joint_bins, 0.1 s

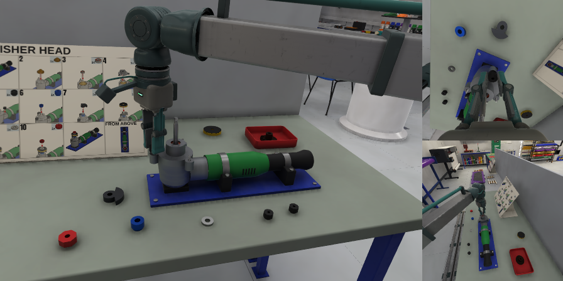R joints 37 91 242 242 0 -91 -63, 808 -561 121, 0 0 -100, 44 -90 0, 20. Torso joints 687. Base. Camera 846 -4 403, -25 -86 -44, -97 25 7

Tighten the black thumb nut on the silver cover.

128 128 128 128 128 128 128 40 128 128 128 128
